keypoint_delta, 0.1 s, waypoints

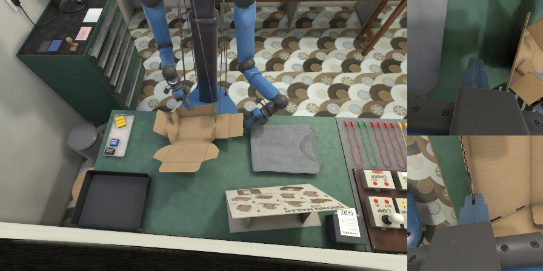R -141 1010 679, 39 78 -49, -21 -44 -87, 3. L 166 1030 556, -73 64 -24, -67 -74 6, 0. Base. Camera 1088, -5 90 44, 100 6 0

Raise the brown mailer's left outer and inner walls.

R530502496464515502468518509 L458468504505505499506504499 B500500500
